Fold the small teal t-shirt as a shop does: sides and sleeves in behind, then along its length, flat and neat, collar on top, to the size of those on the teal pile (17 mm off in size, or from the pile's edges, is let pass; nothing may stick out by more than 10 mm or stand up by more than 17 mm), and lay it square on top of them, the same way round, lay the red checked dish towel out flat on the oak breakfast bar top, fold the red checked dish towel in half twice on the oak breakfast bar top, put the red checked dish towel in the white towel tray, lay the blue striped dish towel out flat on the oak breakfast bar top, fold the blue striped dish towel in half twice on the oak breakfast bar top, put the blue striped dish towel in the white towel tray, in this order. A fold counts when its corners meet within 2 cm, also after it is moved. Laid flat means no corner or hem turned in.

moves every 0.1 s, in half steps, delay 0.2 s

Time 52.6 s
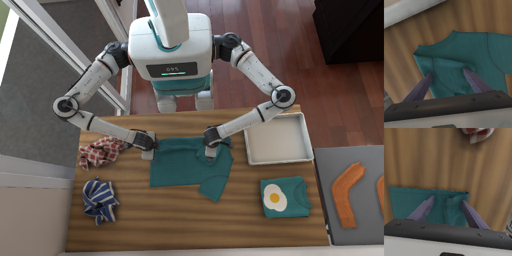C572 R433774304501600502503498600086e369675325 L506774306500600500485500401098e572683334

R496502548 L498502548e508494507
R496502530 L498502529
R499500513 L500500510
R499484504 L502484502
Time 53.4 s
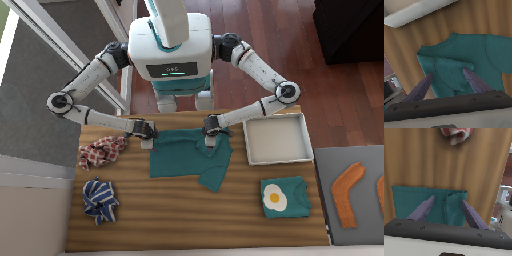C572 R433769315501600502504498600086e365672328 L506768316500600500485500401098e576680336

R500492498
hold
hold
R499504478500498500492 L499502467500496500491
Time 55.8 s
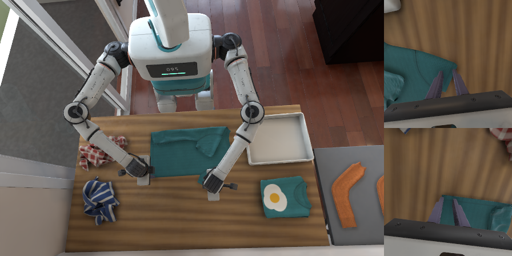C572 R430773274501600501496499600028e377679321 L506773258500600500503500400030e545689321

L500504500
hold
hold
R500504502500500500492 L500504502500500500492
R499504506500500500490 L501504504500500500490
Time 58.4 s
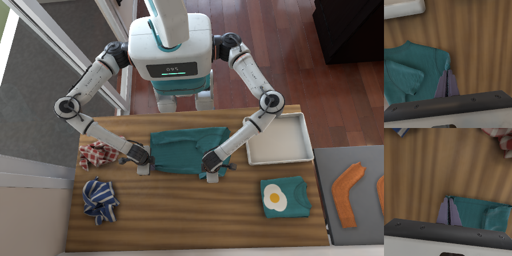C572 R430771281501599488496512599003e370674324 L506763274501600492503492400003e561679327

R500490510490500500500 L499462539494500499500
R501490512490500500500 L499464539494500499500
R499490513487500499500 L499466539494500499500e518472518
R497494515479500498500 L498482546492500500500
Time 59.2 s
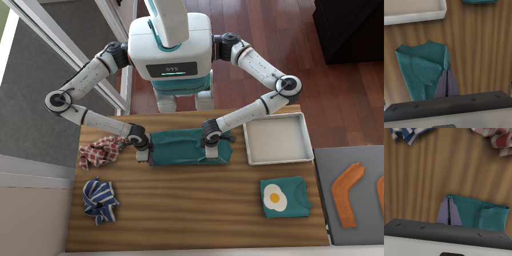C572 R429767287502594465496535594003e363671329 L505750293500598479503479402003e573670336

R500506508487500499500 L498528527496500499500
R500506508488500501500 L498528527496500499500
R498506509488500501500 L498528529494500499500
R500506508488500501500 L500528529494500499500
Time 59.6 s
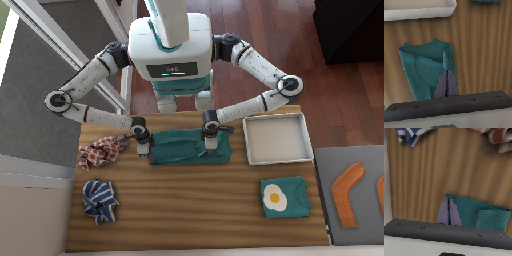C572 R429768289503589455497545589003e362672330 L505756300501596473503473404003e575673337

R500506508487500499500 L500528529494500499500
R500506508487500499500 L498526527494500501500
R498506511487500499500 L498526527494500501500e497510497
R500506508488500501500 L498526529494500499500
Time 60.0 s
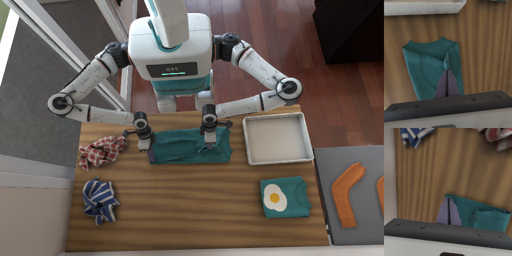C572 R429770291503585447497553585003e362675329 L505762306501595468503468405003e575676337

R500506508490500500500 L498526527494500499500
R501502504494500499500 L500516516
R500500502
hold
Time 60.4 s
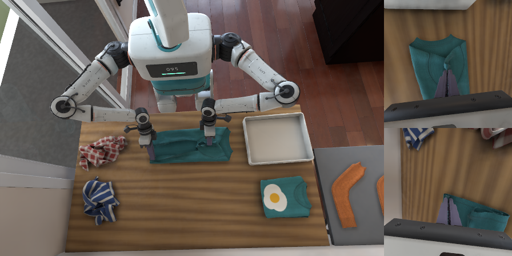C572 R429771293503580440497561580003e362680328 L504768313501593463503463407003e574680335

hold
hold
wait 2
R498500502498500500500 L500506510496500499500
R499502506496500499500 L500508520494500499500
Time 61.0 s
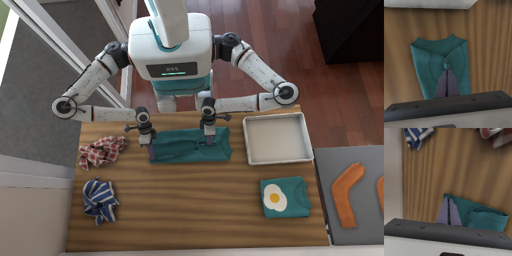C572 R429771293503579439497561579003e362680328 L504768313501593463503463407003e574680335

R500502508494502499500 L499508525494500499500
R500502508494502499510 L498506521494500499505
R499502504498500500504 L499504515
R500500502500500500506 L499500506498500500507
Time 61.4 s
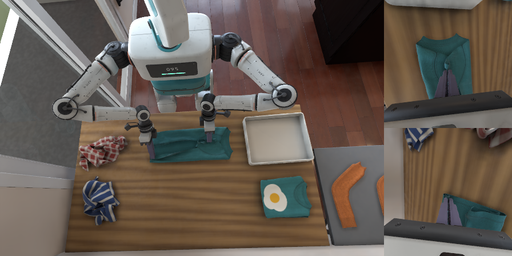C572 R429771295503577436498564577003e363682328 L504770317501591459503459409003e573683334

R500498500
R500498502500500500511 L502500502500500500506
R500496500
R500496502 L500498502
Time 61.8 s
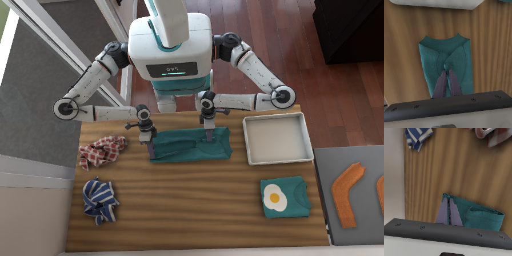C572 R429771295503577436498564577009e363682328 L504770318501591458503458409016e573683334

R499498513506500501500 L498498511504500499500
R498500521513500501500 L498498521508500500500
R499500525515500501500 L499498525511500502500
R500500527515500501500 L499498523513500501503
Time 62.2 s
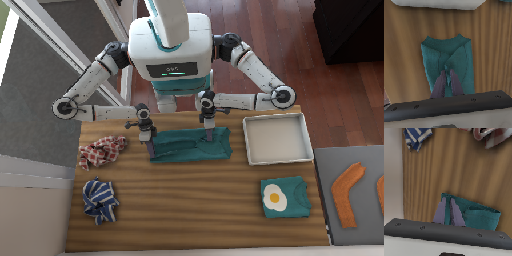C572 R429770298503580440497560580014e362681328 L504770321501592461503461408016e573683334

R498500527515500501500 L499498523512500499500
R497500525516498500500 L498498521510500500500
R500490508523500501500 L500490502515500501500
R502480491531500503500 L502482481518500500500
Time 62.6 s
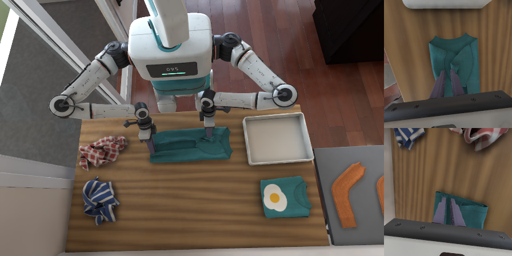C572 R429770304503587450497550586014e361678330 L504769326501595469503469405019e574682335

R505476485535500502500 L502478471520500500500e508468508
R505474485533500501500 L500476471521500502500
R505472487533500501500 L500476471521500502500
R503474487535500500500 L502478471521500502497
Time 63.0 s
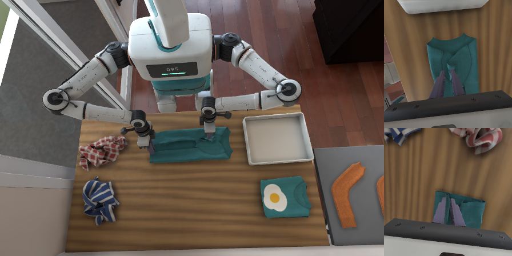C572 R429765301501596472496528596014e361670331 L504764321501599483503483401019e576676337

R503476487535500502500 L502478473520500500500
R505476487531500501500 L501478475518500500500
R505486493518500500500 L500486484
hold
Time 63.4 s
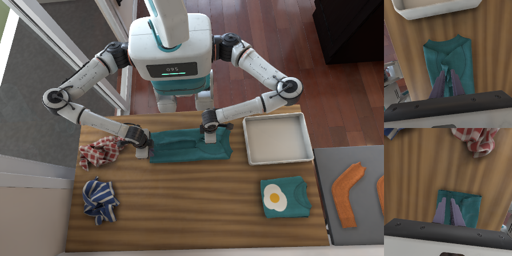C572 R430760298501600495496505600014e364668330 L504760315500600497503497400016e575675337

R500500502 L500500500500500500500
R500500500500500500500
hold
hold
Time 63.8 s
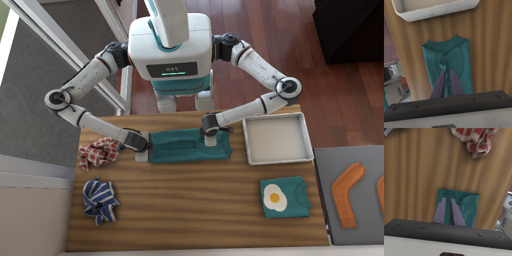C572 R431759298501600500496500600014e366668328 L504759314500600500503500400016e574674336

hold
R497512497502500502500 L502512491504496501500
R496522491506500501500 L503522479508490500500
R497526486508500500500 L502524473510490500500
R497526486506500501497e510508492 L503524475509490502500
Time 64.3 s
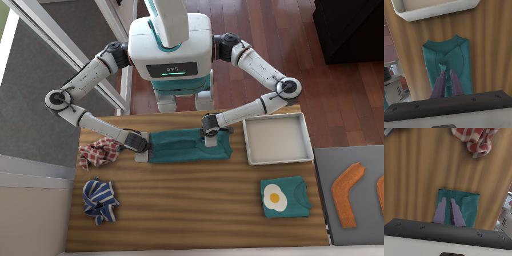C572 R430761297500600502496498600014e367670327 L505761313499600503505503400016e573676335

R495524489506500501500 L505524476509490502500
R497526488 L505524476508492500500
R498528492504500499500 L501524485506494501500
R500528498 L499526496
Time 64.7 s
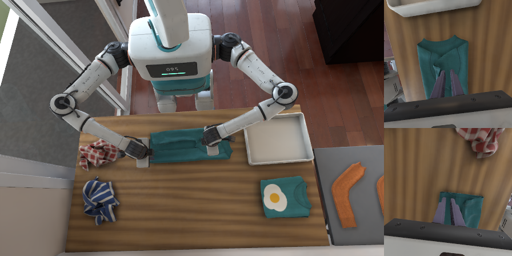C572 R430766294500600508496492600014e369673325 L505766307498599510513510401016e571680333

R500526502 L500528500
R500524500498500500509 L500526502498500498515
R498516502496498501500 L499516506494502499500
R499506506496498499517 L499504515490504500531
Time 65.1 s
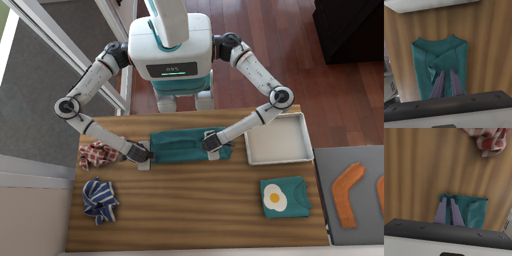C572 R429772294500600509496491600011e370676324 L506772306498599512515512402016e570683332

R498504511496498499500 L498502521491504498500
R498504509496498501510 L498502517494502499530e500490502
R498504511 L498502517
R498504511500498500508 L500502516498500498516
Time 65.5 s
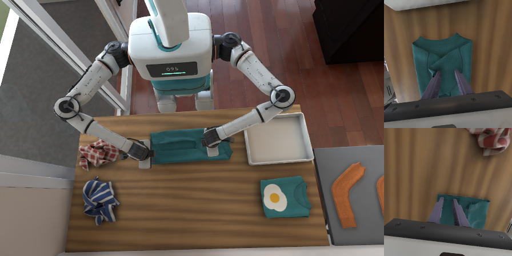C572 R429773295501600505495495600028e369676325 L505773309499600506513506401047e571682333

R498504511 L500502518
R496504511500500500508 L500502516498502500516
R497504513500500500500 L498502519
R498504511500500500508 L498502519500500500516
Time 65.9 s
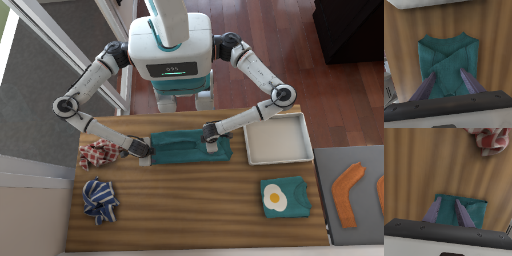C572 R429773297500600504494496600051e368675325 L505773313499600503512503401089e572681334

R498502511 L498502519
R498504511 L499502515
L498502511
R499498504 L499498506
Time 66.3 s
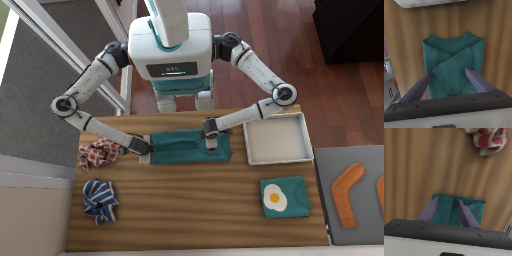C572 R429773299500600503493497600060e367675326 L504773316499600502512502401111e573681334

R498478502 L500478502
R498456502 L500454500
R498444500 L500444500
R500448500 L500448500
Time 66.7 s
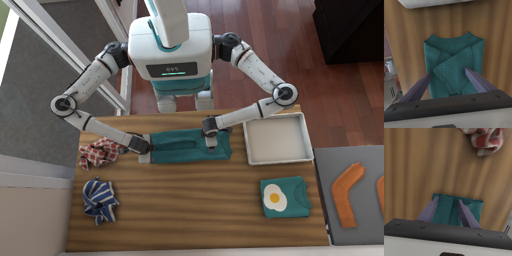C572 R429772299500600503494497600060e366674327 L504771317499600503512503401110e574680335

R500468500 L500468500
hold
hold
hold
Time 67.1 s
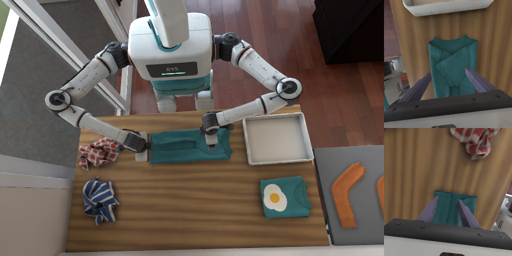C572 R429761300500600503494497600060e365670329 L504760317499600503512503401110e575675336

B500500505
B500500519
R502500500 B500500536
R504500499500498500500 L502500502 B500500550
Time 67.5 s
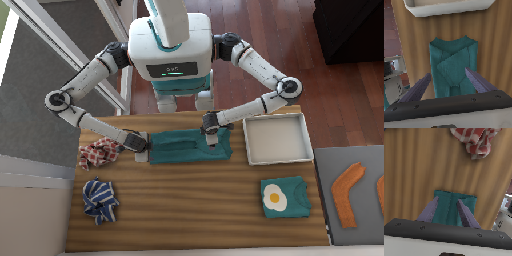C572 R431761299500600504491496600060e366670326 L506761318499600503514503401110e576675339

L502500502 B500500556
B500500553
B500500542
B500500524
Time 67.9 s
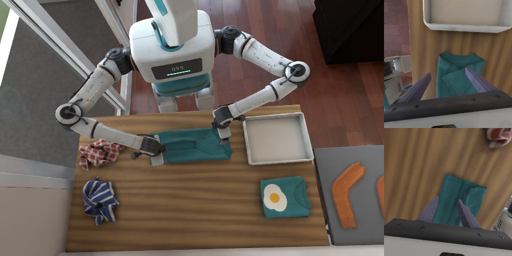C572 R449761294500600504474496597060e381670311 L520761326499600503530503405110e586675358

hold
R496500499 L498500498
hold
R500500500
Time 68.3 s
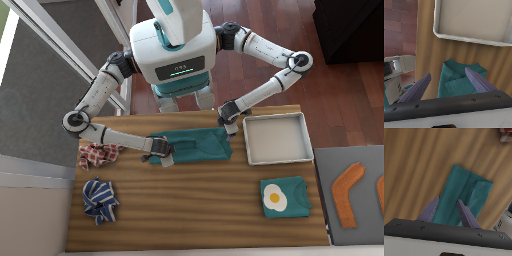C572 R454761294499600504470496595060e385670307 L524761329498600503534503406110e588675363

hold
hold
hold
R511500514500486500497 L499502488500488500493
R525498529498474500500 L501504477502474498486
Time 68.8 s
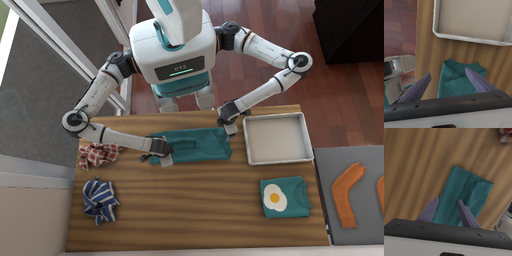C572 R454761294500600504471497596060e385670308 L523761328499600503534503406110e588675363

R530498534496470501500 L502506473502470498500
R530498532498468500500 L502504473502470498479
R528498535500468500500 L500504473502470498500
R528500533498470500493 L500504473500472498493
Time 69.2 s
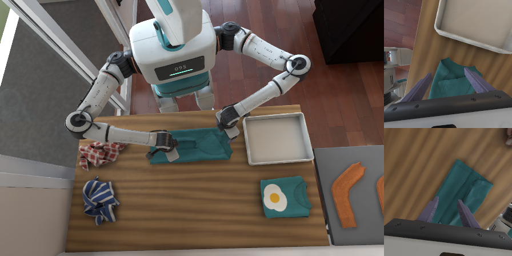C572 R459761300499600502453498588057e388669307 L524762324499600504551504414094e586676360

R528498533498470500500 L502504473500472498500
R528498535498468500500 L502506473502470500493
R528498535498468500500 L500506473502470500500
R530498532498470500495 L500504473502472498493
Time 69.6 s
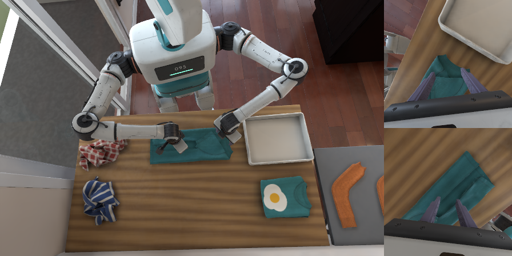C572 R465760307498600500433499574050e395669305 L524762318500600505569503427075e583676357

R530498532498470500500e534494497 L502504473500472498500
R528500533498470500500e534492498 L502506473500470498493
R528498533498470500500e533492499 L503506475502470498500
R528498533498470500495e537494500 L501504475502470498493
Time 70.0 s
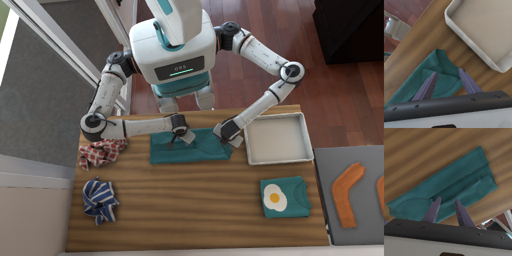C572 R472760314498600497417499556045e403668304 L524764312500600506584503445061e581677354

R528498533498470500500 L500504473502472498500
R532500532500470500500 L500506473502472498493
R544504525500476500500 L500506473500470498500
R559508516498482498500 L502504473500470498493
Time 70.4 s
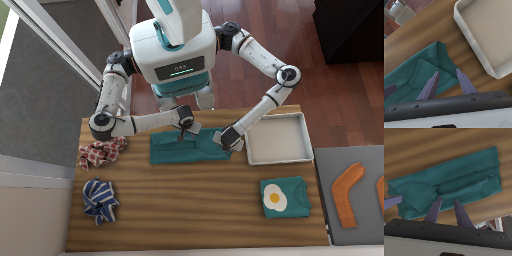C572 R478760322498600495406500535040e411666304 L524765306500600507594502466047e577678351

R566510510498484498500 L502504473502472498500
R566510510500486500497 L500504473502472498494e483498487
R564510510500486500500 L500504473500470498500e483496487
R566510510498484498496 L501504475500472498500
